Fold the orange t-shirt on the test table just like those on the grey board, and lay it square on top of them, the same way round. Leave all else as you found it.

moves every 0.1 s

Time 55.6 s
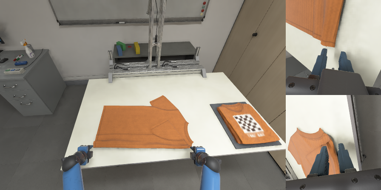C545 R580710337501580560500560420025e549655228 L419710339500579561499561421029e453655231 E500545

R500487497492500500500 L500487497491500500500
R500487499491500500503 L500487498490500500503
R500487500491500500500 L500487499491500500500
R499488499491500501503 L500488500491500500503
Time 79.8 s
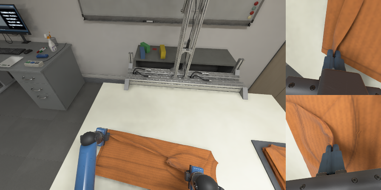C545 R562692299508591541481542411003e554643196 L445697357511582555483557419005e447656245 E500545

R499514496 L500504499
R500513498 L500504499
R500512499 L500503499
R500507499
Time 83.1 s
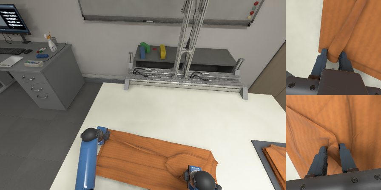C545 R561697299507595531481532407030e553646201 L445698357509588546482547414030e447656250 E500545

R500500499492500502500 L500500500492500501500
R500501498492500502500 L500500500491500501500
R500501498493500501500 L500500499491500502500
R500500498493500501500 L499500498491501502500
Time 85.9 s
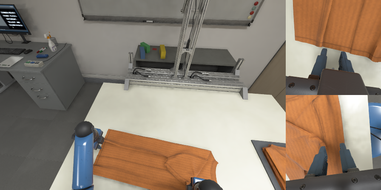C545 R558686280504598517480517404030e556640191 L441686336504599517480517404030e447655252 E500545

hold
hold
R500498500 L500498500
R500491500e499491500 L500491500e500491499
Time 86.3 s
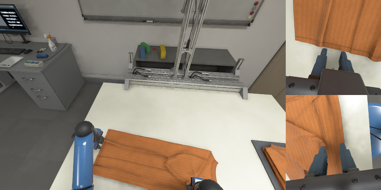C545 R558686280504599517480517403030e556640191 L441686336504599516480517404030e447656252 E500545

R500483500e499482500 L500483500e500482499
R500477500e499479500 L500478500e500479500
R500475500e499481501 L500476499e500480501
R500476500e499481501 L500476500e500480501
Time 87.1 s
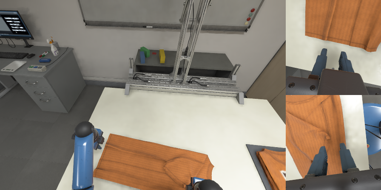C545 R558687280504598517480517404030e556639191 L441686336504599517480517404030e447655252 E500545

hold
hold
hold
B500500504
B499501514
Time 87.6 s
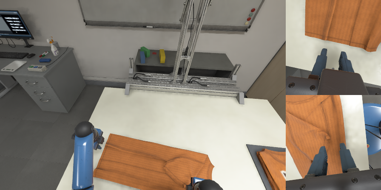C545 R558686280504598517480517404030e556640191 L441686336504599517480517404030e447655252 E500545

B498502528
B498504542
B497505553
B496505562
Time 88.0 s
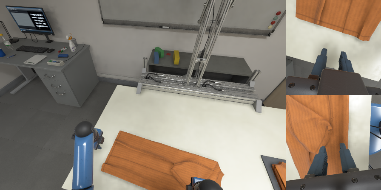C545 R558686280504598517480517404030e556640191 L440686336504599516480517404030e446655252 E500545

B495505567
B495506570
B495505569
B495505565
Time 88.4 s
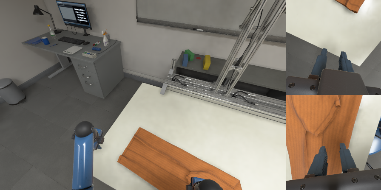C545 R558686280504598517480517404030e556640191 L441686336504599517480517404030e447656252 E500545

B496505557
B497504547
B498502534
B499501520
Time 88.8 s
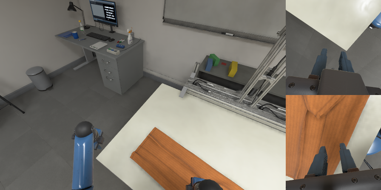C545 R558686280504598517480517404030e557640191 L441686336504599517480517404030e447655252 E500545

hold
hold
hold
hold
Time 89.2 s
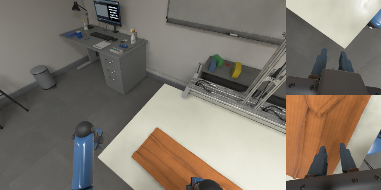C545 R558686280504598517480517404030e556640191 L440686336504599517480517404030e446655251 E500545

hold
R501501511499497500504 L505502499500497500504
R502501523498493500500 L512504499499493500500
R503502530497491500500 L515505499498491499500
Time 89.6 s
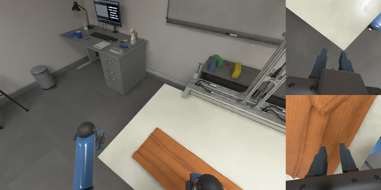C544 R558687285503599516485516402030e555644198 L443687336503599516485516403030e447656251 E500545

R503503533497491500503 L516505499498491499500
R501503535497490500500 L517506498498490500500
R500503536496489500500 L518506497499489500500
R499503538496488500500 L520506497499488499500
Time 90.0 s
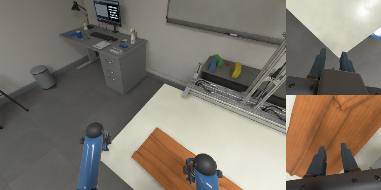C545 R559688300501599510501510401033e554652217 L451690335501599514500514401034e448656250 E500545

R498504540496488500503 L521507498498488499503
R495505541496487499500 L522507498498487499500
R493506542496487499505 L522507498498487499500
R490506541496487500500 L522507497498487499500
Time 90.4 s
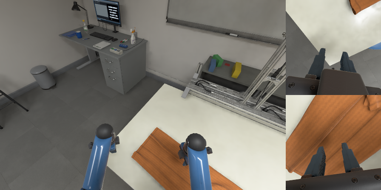C545 R557691318501600504521504402038e555656240 L460693334500599511520511403037e449656251 E500545

R488506540496486500500 L523508497498486499503
R485506539498486500500 L524508497498486498500
R483507539500486500503 L524507496497486498500
R482507539500486500500 L523507496497486499500
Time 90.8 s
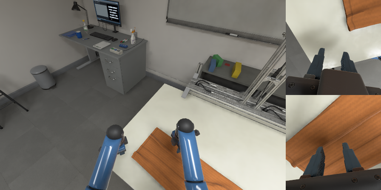C545 R550694336501600500541500409041e555654259 L471696332499600507541507409040e450655253 E500545

R482508538500487501500 L522507497498487499504
R481508537501488501500 L522507498498488499500
R480509536501488500504 L521507497498488499500
R480509534501488500500 L520507497498488499500
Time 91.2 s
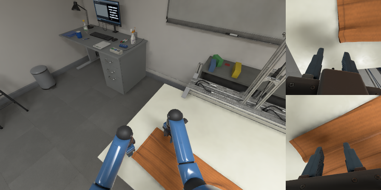C545 R542698353500600499558499419045e551650275 L481700331499600504559504419044e453655255 E500545

R480508532501488500500 L519506498498489499500
R481508529501490500500 L518505498499490499500
R482508527501491501500 L517505498499490499503
R483507524501491501500 L515504498498491499500
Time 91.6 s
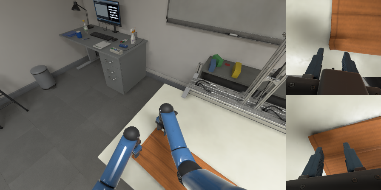C545 R533702367500600500571499430045e547643288 L489703330499600501571501430044e455654258 E500545

R484506520501492500505 L512504498499493499500
R490503512 L507502498499496500500
hold
R500500500500500500497
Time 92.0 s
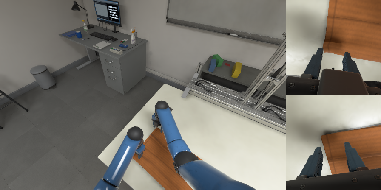C545 R529704372500600500576500435050e545639294 L492704329499600500576500435047e456654259 E500545

L500500500
hold
hold
hold
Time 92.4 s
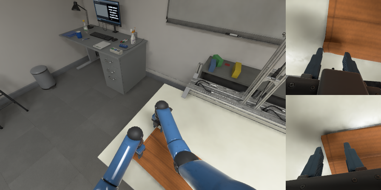C545 R529704372500600500576500435047e545639294 L492704330500600500576500435047e456654259 E500545

hold
E500507
E500527
E500547
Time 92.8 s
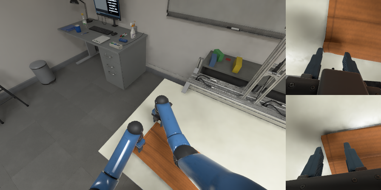C548 R529702373500600500576500435047e545638295 L492703330500600500576500435047e456653260 E500549

E500553
E500538
hold
hold
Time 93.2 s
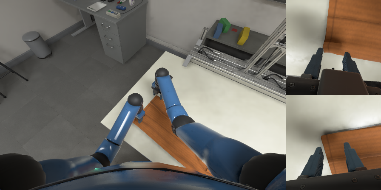C557 R529700376500600500576500435047e545635297 L493700333500600500576500435047e456650262 E500558

hold
hold
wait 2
R500504499500500500504 L500504499500500499504
R500508498 L501509499
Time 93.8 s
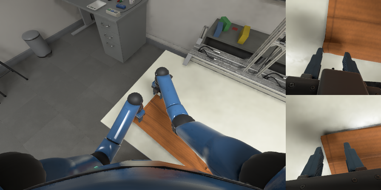C557 R529701375500600500576500435047e545635298 L493701333500600500576499435047e456650262 E500558

R501512498 L501512499
R501514498 L502513499501499500500
R501514498500500501500 L502514499
R500513498 L501513498500500500500
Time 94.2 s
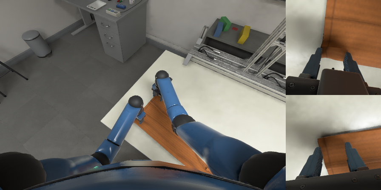C557 R530707375500600500576500435051e545635297 L493707332500600500576500435051e456650262 E500558

R500512499 L501512498
R500509499501500500500 L501510499
R501505499 L501505500
hold
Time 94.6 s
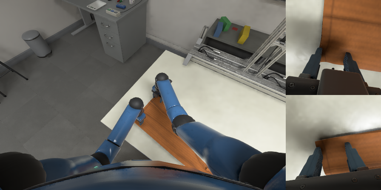C557 R530711374500600500576500435051e545635297 L494711332500600500576500435051e456650262 E500558

hold
hold
R500501500 L500501500
R499502500 L500502500
R499503500 L500502500
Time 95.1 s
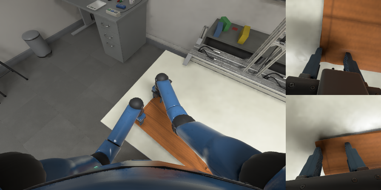C557 R530711374500600500576501435051e545635297 L494711332500600500576500435051e456650262 E500558

R500504500 L500502499
R500504500 L500502499
R500504499
R500505499 L500502500
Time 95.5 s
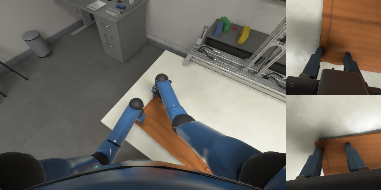C557 R530712375500600501576501435051e545635298 L494712332500600500576500435051e456650262 E500558

hold
R500504499
hold
L499502501
hold
hold
L500502500
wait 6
R501504499499500500495 L500502500500500500495
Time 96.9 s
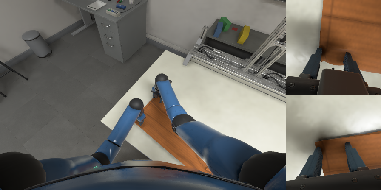C557 R530712375500600501576501435051e545635298 L494712332500600500576500435051e456650262 E500558

hold
R501505498500500500490 L501502499500500500490
R502504498
R503504497499500500490 L502503499499500500497
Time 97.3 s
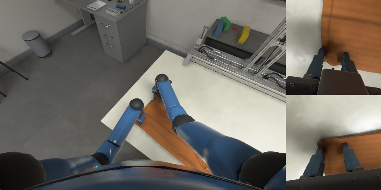C557 R530712375499600501576501435041e545635298 L494712332500600501576500435041e456650262 E500558

L502503499
R502505498499500500497 L502502499500500500494
R502505498
R502505497500500499495 L501503498500500500496
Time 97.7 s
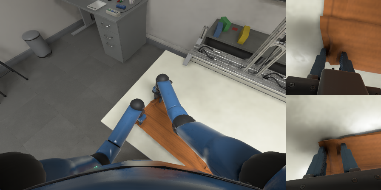C557 R530712374499600500576501435034e546635298 L495712332500600501576500435033e456650262 E500558

R503505497 L501503498
R503505497499500500495 L501502499499500500495
R503505497499500500500 L502502499
R502505497499500500496 L502503499500500499496
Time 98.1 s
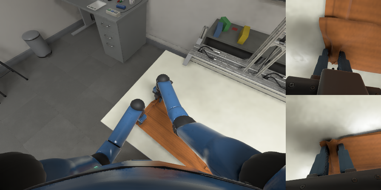C557 R531712374499600501576501435025e546636297 L495712331500600501576500435025e456650262 E500558

R502505497 L501503499
R502505497500500499495 L501503499499500500495
R503505497 L502503498
R502505497499500500495 L502503498500500500495
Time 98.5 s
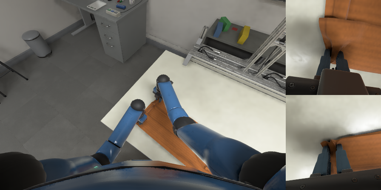C557 R532712373500600501576501435017e546637296 L496712331501600501576500435017e456650261 E500558

R502505497
R502505497499500500496 L501503499499500500496
R503505497 L501503499
R502505497499500499497 L501502499500500500497
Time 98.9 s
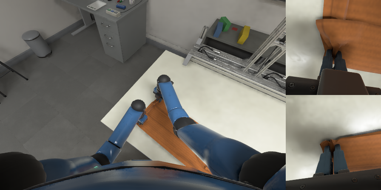C557 R532712373499600501576501435010e547637296 L496712330501600500576500435009e456650261 E500558

R502505497 L502503499
R502505497 L501503499
hold
R501506498
R501506498
L500503500499500500500
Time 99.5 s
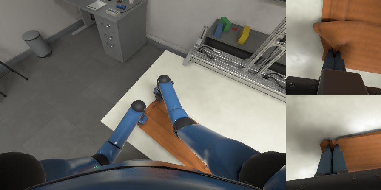C557 R533712373500600501576501435007e547637295 L497712330501600501576500435005e456650261 E500558

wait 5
R501505498
hold
R501506498
hold
L501502500
R501505498
L500503500
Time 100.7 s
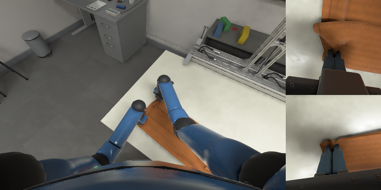C557 R533712372500600501576501435007e547637295 L497712330501600500576500435005e456650261 E500558

hold
hold
R501506498
hold
R501505498
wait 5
R501506498
hold
R501505498
hold
hold
hold
hold
R501506498
hold
L500504500
hold
L500503500
hold
L500503500
hold
hold
L500502500
L500503500
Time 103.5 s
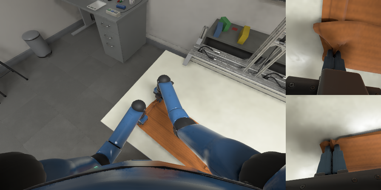C557 R533712373500600501576501435007e547637295 L497712330501600500576500435005e456650261 E500558

hold
R501505498
hold
R501506498
hold
hold
L500502500
L500503500
hold
R501505498
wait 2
R502501497500499501500 L501498499500500501500
R503496496 L502494498501500502500
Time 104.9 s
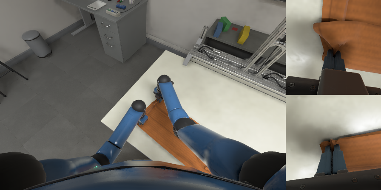C557 R533712372499600501576501435007e547638294 L497712329500600500576500435005e456650261 E500558

R504491496501500501500 L503490498502500502500
R504487497502500502500 L503486498502500502500
R504485496502500502500 L503485497502500503500
R504484496502500502500 L504486496502500503500
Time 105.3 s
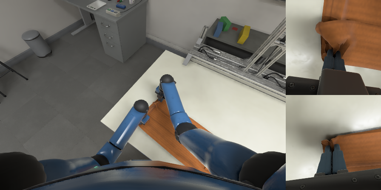C557 R534707370496600503576505435007e549640290 L498706328496600504576505435005e456650259 E500558

R505485495502500503500 L505485496502500503500
R506486495502500503500 L506485495502500503500
R507486494502500503500 L506485495502500503500
R507485494502500503500 L507485494502500503500
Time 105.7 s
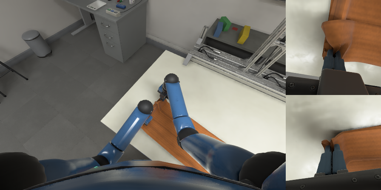C557 R537700368492599507576511435007e551643284 L501699326492599507576511436005e457650259 E500558

R508486493502500502500 L508486493502500503500
R509486493502500502500 L508486492502500502500
R509487493502500503500 L508487493502500502500
R508488493502500503500 L509488493502500502500
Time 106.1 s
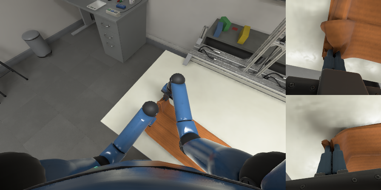C557 R541694365488599510575516436007e553645280 L504693323488599510575516436005e459650259 E500558

R509490493501500502500 L509489493501500503500
R508491493501500502500 L508491493501500502500
R508492494501500502500 L507492493501500502500
R507493495501500501500 L506493494501500502500
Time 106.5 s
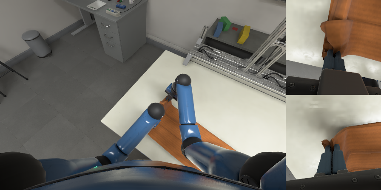C557 R545690362485598512575519436007e555647276 L508689320485598512575520437005e461650259 E500558

R503495497 L504496497
R501499499 L501499499
hold
R500500500
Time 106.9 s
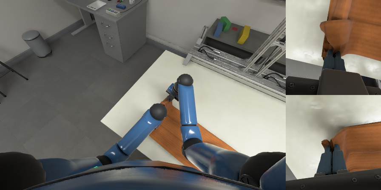C557 R546688361485598513575520436007e555647275 L509688319484598513575521437005e461650259 E500558

hold
hold
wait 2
B499499500
B497496500
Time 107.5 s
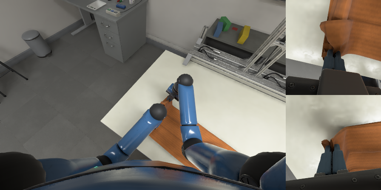C557 R546688361485598512575520436007e555647275 L509688319484598513575520437005e462650259 E500558

B493492500
B489487500
R502499498501500501500 B485482500
B481478501
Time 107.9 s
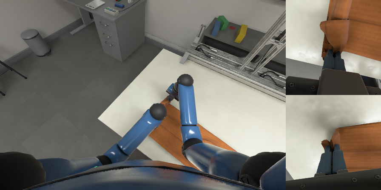C558 R546689361484598513574520436007e555647276 L509688319484598513575520437005e461650260 E500558

R501499499 B477474501
B475471500
B473468500
B470465500
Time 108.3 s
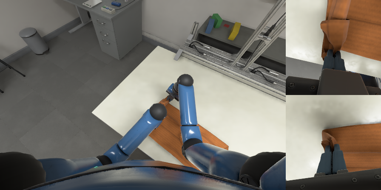C557 R546688361484598513574521436007e554647276 L509688319484598513575520437005e460650260 E500558

B468463500
R501500499 B468462500
B467462500
B467461500
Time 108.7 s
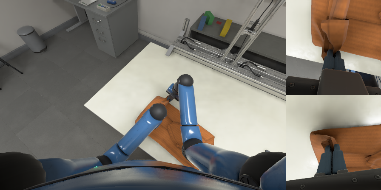C557 R545689361484598513574521436007e553647277 L509688319484598513575521437005e459650261 E500558

B467462500
B468463500
B470465500
B472466500
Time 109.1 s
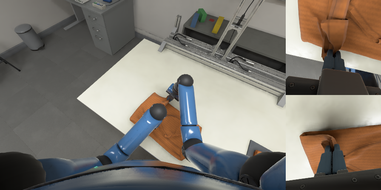C557 R545688361484598513574521436007e553647277 L509688319484598513575521437005e459650261 E500558

B474470500
B477473501
B480477500
B483481500
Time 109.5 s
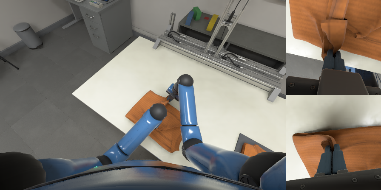C557 R545688361484598513574521436007e554647276 L509688319484598513575521437005e460650260 E500558

B487485500
B492490500
B496495500
hold
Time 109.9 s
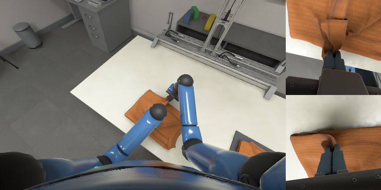C557 R545688361484598513574521437007e555647275 L509688319484598513575521437005e461650259 E500558

hold
hold
hold
hold
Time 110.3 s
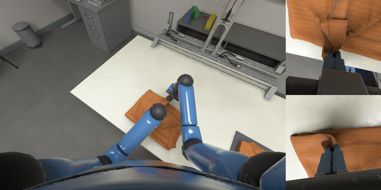C557 R546689361484598513574521436007e556647275 L509688319484598513575520437005e462650259 E500558

hold
hold
hold
hold
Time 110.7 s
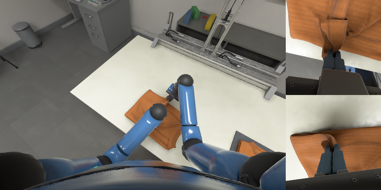C557 R546689361484598513574521436007e555647275 L509688319484598513575520437005e462650259 E500558

R499500500 L499500500
R498500501 L498500501 B499498500
R497499502 L497499502 B498497500
R496499502 L496499502 B498496500
